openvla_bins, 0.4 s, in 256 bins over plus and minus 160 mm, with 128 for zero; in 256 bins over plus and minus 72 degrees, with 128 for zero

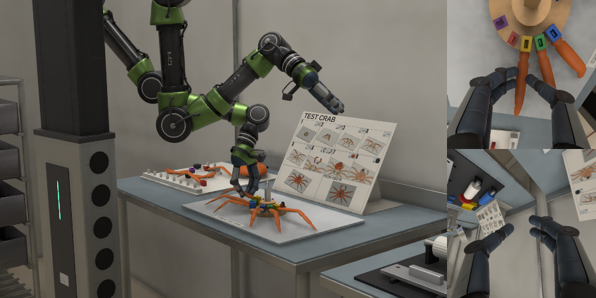R 300 -110 1690, 72 69 7, 2 -12 99, 25, tips 0 -21 145, 12 20 147, -12 21 147. L 70 134 2005, 6 99 15, -76 14 -64, 11, tips 0 15 145, 12 -13 146, -12 -13 146. Base. Camera 1436, -2 -98 -18

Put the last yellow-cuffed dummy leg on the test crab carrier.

128 128 128 128 128 128 50 128 128 128 128 128 128 128 128 128 127 133 129 128 128 128 0 128 128 128 128 128 128 128 128 128 128 128 128
